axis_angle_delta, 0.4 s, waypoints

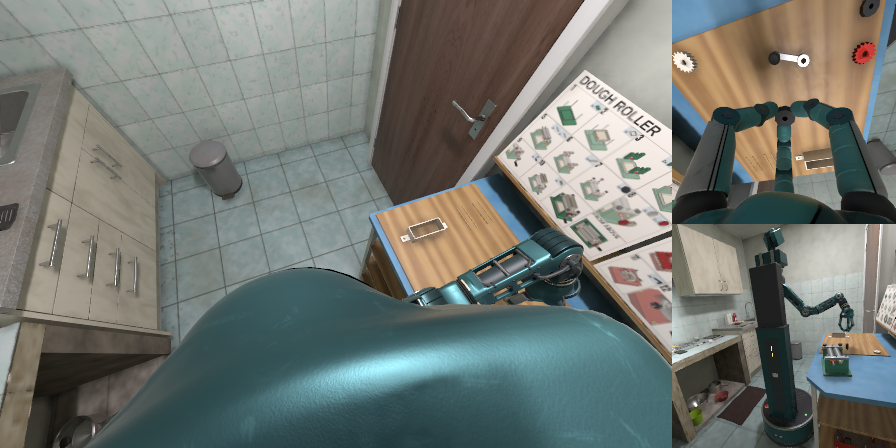R 72 -516 150, 0 0 -100, 71 71 0, 18, tips 0 -17 151, 15 9 151, -16 9 151. Base. Camera 93 -22 812, 45 -16 -88, -34 -94 0

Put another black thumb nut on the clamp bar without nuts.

position: -0.1 0.0 0.0; rotation: -0.73 -0.65 -0.21 0.1; gripper: 0.4; thumb: 0.0 1.0 -0.5; index: -1.4 -0.9 -0.8; middle: 1.4 -0.8 -0.7
base: -12.1 0.0 0.3
